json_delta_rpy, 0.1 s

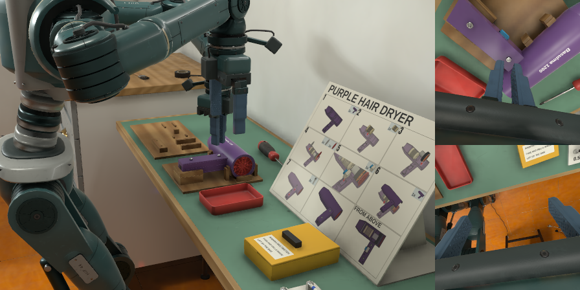R 288 -390 256, 0 0 -100, 0 -100 0, 110. L 384 -74 98, 0 0 -100, 84 54 0, 12. Base. Camera -47 -1270 543, 32 88 -34, 94 -34 0

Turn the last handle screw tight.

{"left": {"position": {"x": -8.3, "y": 0.3, "z": 15.8}, "grip": 0.45}}
